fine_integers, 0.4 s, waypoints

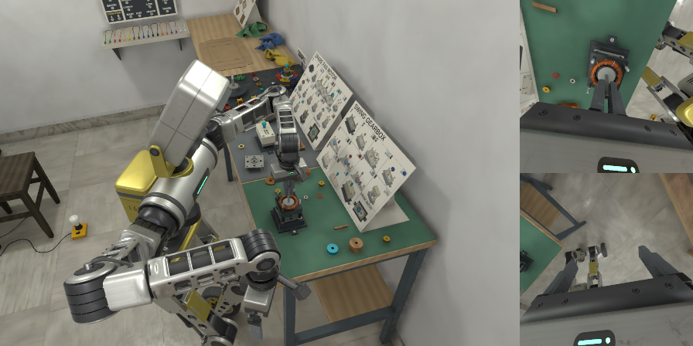R 380 -308 292, 0 0 -100, 0 -100 0, 110. L 324 197 144, -1 0 -100, -86 -51 1, 8. Base. Camera 513 -693 1055, -23 71 -67, 96 26 -5
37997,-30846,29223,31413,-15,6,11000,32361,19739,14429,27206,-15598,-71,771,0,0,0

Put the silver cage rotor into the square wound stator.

37982,-30857,29225,31414,-15,8,11000,32357,19743,14113,27208,-15600,-62,19,-1,-1,0
